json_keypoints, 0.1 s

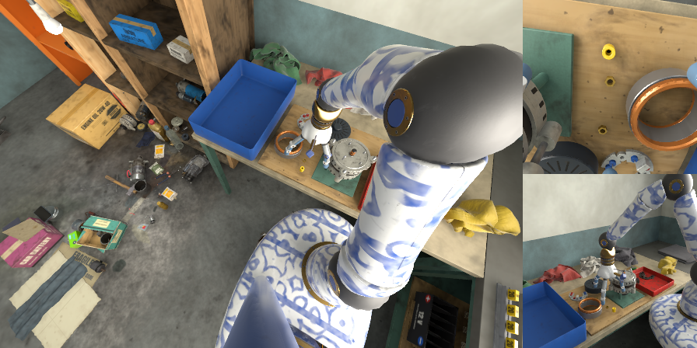R 393 204 102, 0 0 -100, 38 92 0, 142, tips 0 -80 147, 69 40 147, -69 40 146. Base. Camera -8 179 710, 35 19 -92, 48 -88 0
{"arm": {"points": [392.3, 204.3, 222.4, 361.7, 129.5, 102.2, 423.7, 279.3, 102.6], "thumb": [0.0, -80.0, 146.8], "index": [68.9, 39.6, 146.7], "middle": [-69.1, 40.0, 146.2]}, "base": [0.0, 0.0, 0.000]}

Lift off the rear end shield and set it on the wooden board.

{"arm": {"points": [393.3, 202.3, 243.9, 360.5, 127.9, 124.1, 425.8, 276.3, 123.8], "thumb": [0.0, -80.3, 146.9], "index": [68.6, 39.5, 146.6], "middle": [-69.2, 39.9, 146.3]}, "base": [0.0, 0.1, 0.000]}
